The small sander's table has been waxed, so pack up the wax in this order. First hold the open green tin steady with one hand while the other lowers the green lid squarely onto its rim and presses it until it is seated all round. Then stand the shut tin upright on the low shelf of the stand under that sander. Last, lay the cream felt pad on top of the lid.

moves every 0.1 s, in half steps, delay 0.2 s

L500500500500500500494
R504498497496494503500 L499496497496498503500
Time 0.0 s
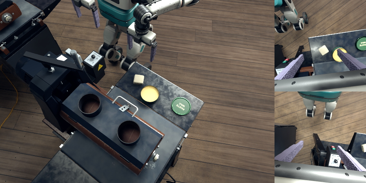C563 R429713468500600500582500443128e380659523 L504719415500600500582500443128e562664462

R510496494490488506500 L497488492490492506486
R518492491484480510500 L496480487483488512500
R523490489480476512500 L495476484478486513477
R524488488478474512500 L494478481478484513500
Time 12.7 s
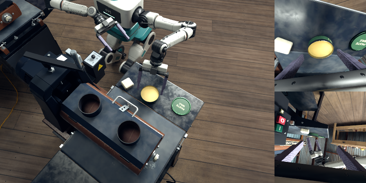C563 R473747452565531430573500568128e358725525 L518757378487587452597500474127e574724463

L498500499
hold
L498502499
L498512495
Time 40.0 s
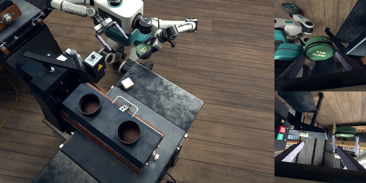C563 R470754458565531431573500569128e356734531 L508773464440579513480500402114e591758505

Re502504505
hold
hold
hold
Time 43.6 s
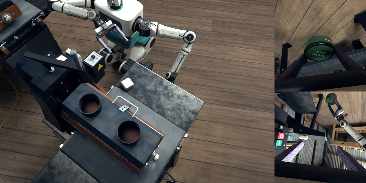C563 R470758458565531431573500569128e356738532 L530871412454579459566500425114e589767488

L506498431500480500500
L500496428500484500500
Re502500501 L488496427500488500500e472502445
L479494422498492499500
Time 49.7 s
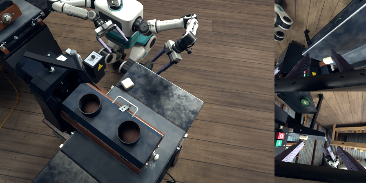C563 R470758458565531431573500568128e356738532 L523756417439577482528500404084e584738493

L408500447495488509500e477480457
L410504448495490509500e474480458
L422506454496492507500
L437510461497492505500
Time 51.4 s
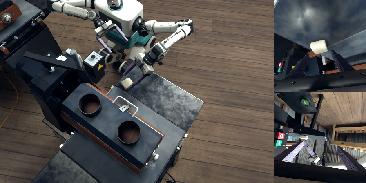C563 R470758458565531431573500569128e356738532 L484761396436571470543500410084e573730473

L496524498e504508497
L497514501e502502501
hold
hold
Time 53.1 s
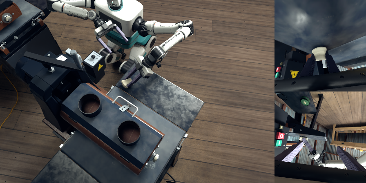C563 R470758458565531431573500569128e356738532 L483765396436571469543500410035e574731473

L502490501
L500496500
hold
hold
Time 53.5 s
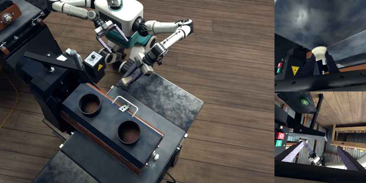C563 R470758458565531431573500569128e356738532 L484760396436571469543500410035e573730473

L515498510501502498500
L534494522502502496500e514504521
L552490531503504495500e520506532
L565488540504506493500e522510536
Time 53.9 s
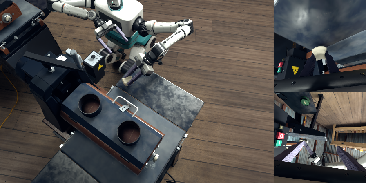C563 R470758458565531431573500569128e356738532 L485760397437571470543500410035e574730474

L578490549505508491500e524516541
L587492553505510489500e524516546
L592496553505510489500e523516548
L595500552503510490500e520516548
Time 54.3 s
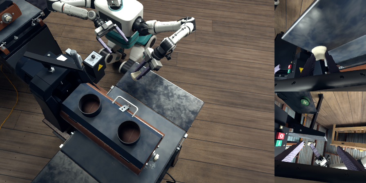C563 R470758458565531431573500569128e356738532 L499757405439575474539500408035e579733482

L595506551502510492500e520522548
L595514548503510495500e518522545
L594526541502510496500e516524544
L592538535501512498500e514530539
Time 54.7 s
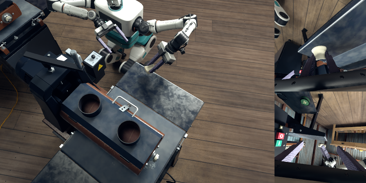C563 R470758458565531431573500569128e356738532 L520757417441578480532499405035e584738493

L586554525501510503500e512532533
L575566516500508504500
L560578501499506506500
L546588489498502508500
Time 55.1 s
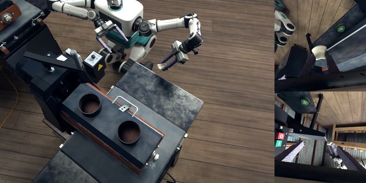C563 R470759458565531431573500569128e356738532 L540765424439578485524500403035e587745502

L531594478499496506500
L520596470498490504500
L508596462499486502500
L502596456501480498500e501508498
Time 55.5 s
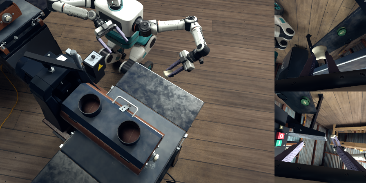C563 R470758458565531431573500569128e356738532 L550784422434573485523500403035e590754505

L491592451500474496500
L484590447501470494500
L478586446504466493500
L473582446505464491500
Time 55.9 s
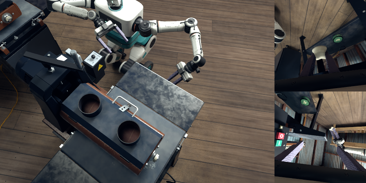C563 R470758458565531431573500569128e356738532 L550806413437573475537500407035e590757505

L471578447504464493500
L469576446502464496500
L465576444498464499500
L462576443497468501500
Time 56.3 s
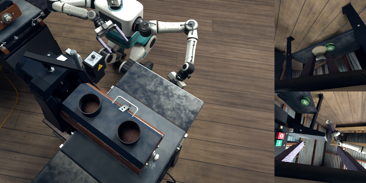C563 R470758458565531431573500568128e356738532 L545825401449577463559500419035e590756499

L455572439496474503500
L450566434494480504500
L447558433493486505500
L441552430496490504500
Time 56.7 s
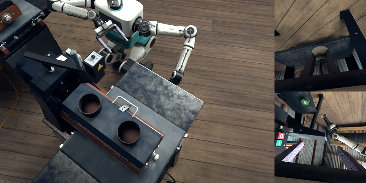C563 R470758458565531431573500568128e356738532 L536841388458576451576500435035e587756484

L440548427496494503500
L440546427496496503500
L439542426495496502500
L440538425
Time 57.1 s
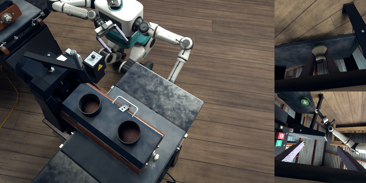C563 R470758458565531431573500568128e356738532 L523854373460573445581500441035e579763466

L440536423497498501500
L444534425
L450528434
L459520443
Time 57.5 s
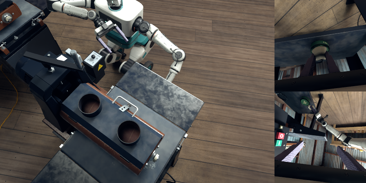C563 R470758458565531431573500568128e356738532 L509863357459571443582500442035e568776452

L469512455
L480508469
L492504485
L498500495
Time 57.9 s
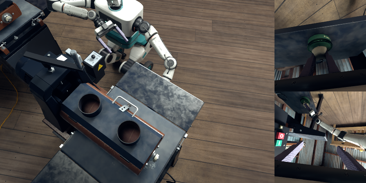C563 R470758458565531431573500568128e356738532 L499868344459571443582500442035e555785444

hold
hold
L498514495
L494528490
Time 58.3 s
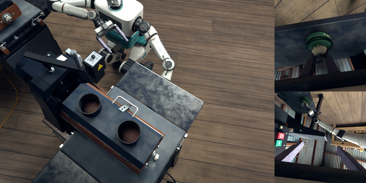C563 R470758458565531431573500569128e356738532 L498868342460571442582500443035e553786443

L493528492
L495518493499500502540
L498510495500500500540
L501506498500500500540
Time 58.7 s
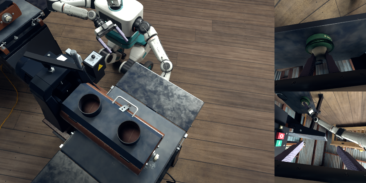C563 R470758458565531431573500569128e356738532 L497872341460571442582500443035e549790442

L500504500500500500540
L500502500500500500534
hold
hold
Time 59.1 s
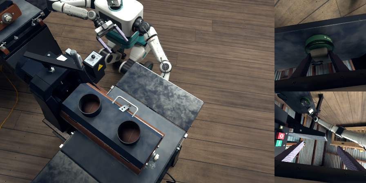C563 R470758458565531431573500569128e356738532 L497874340459571442582500443076e548792442

hold
L510494512e516480504
L520490528
L530486542
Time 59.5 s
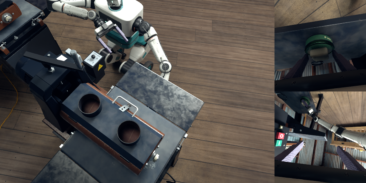C563 R470758458565531431573500569128e356738532 L497874341459571442582500443090e548792442

L536486554500500500514
L545486566
L550488574500500500529
L550490579
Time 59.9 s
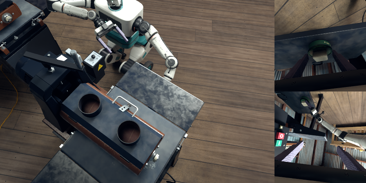C563 R470758458565531431573500569128e356738532 L504871351460571442582500443090e558784446

L547490575502502501538
L543494566
L533496555500500500500
L522496540
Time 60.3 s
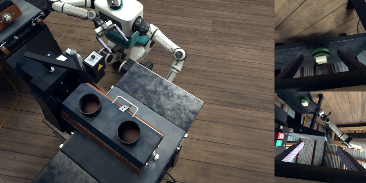C563 R470758458565531431573500569128e356738532 L516869367460571442582500443128e571774455

L515498528
L508500515
hold
hold
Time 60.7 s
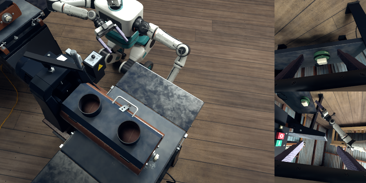C563 R470758458565531431573500569128e356738532 L521868375459571442582500442128e576768460

hold
hold
L500500500500500500500
hold
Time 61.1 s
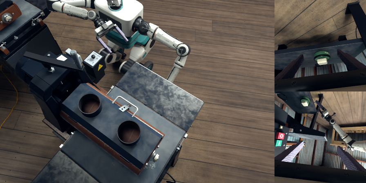C563 R470758458565531431573500569128e356738532 L521868375459571442582500442128e576768461

L500500500
hold
hold
hold
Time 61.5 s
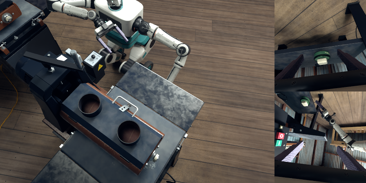C563 R470758458565531431573500569128e356738532 L521868375459571442582500442128e576768461

done
